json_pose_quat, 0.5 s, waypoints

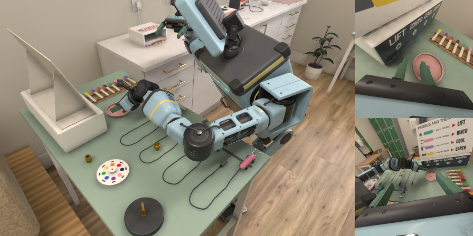R 303 -303 299, 73 62 -29, 64 -77 -5, 110. L 620 -121 74, 61 -51 -60, -64 -77 0, 32. Base. Camera 667 742 685, -28 -72 -63, -93 37 0
{"right": {"position": [0.303, -0.303, 0.299], "rotation": [0.221, -0.761, -0.260, -0.552], "gripper": 0.110}, "left": {"position": [0.620, -0.121, 0.074], "rotation": [0.154, 0.841, -0.304, 0.420], "gripper": 0.032}, "base": [0.000, 0.000, 0.000]}

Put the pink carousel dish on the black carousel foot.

{"left": {"position": [0.638, -0.144, 0.021]}}
